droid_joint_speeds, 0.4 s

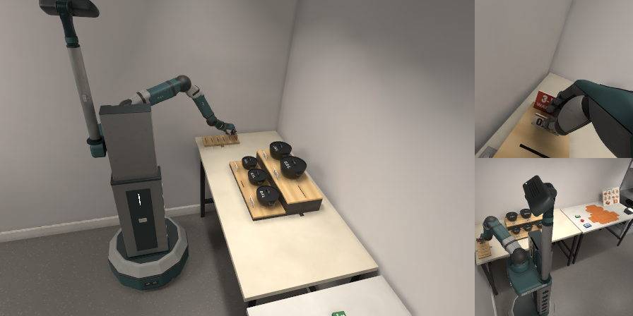R joints 71 67 84 -24 29, 316 -656 64, 38 -21 -90, -8 -98 19, 13, tips 15 32 125, 22 61 126, 5 61 125. Torso joints 753. Base. Camera -1491 -130 1151, 78 -26 -57, -27 -96 7

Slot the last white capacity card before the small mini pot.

[0.00, 0.09, -0.06, -0.03, 0.00, 0.86, 0.000, 0.000, 0.000, 0.000, 0.000, 0.000, 0.000, 0.000, 0.000, 0.000, 0.000, 0.000, 0.000]
